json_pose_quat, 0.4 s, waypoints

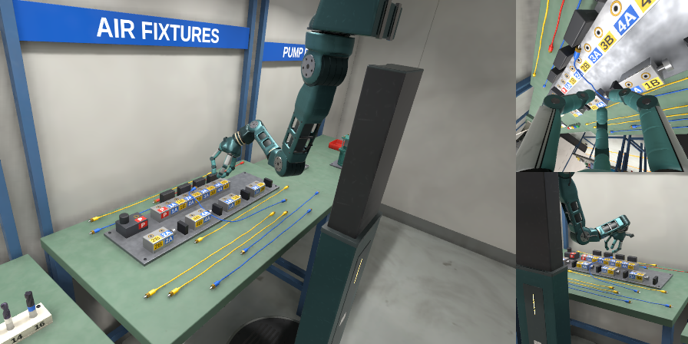R 470 -42 157, 7 45 -89, -96 -22 -19, 26, tips 0 -21 152, 18 11 152, -18 11 153. Base. Camera -325 875 730, 50 -76 -41, -80 -59 12
{"arm": {"position": [0.470, -0.042, 0.157], "rotation": [0.207, -0.772, 0.591, 0.110], "gripper": 0.026, "thumb": [0.000, -0.021, 0.152], "index": [0.018, 0.011, 0.152], "middle": [-0.018, 0.011, 0.153]}, "base": [0.000, 0.000, 0.000]}

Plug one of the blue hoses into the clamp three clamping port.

{"arm": {"position": [0.473, -0.039, 0.161], "rotation": [0.196, -0.791, 0.572, 0.092], "index": [0.019, 0.011, 0.152], "middle": [-0.018, 0.010, 0.153]}}
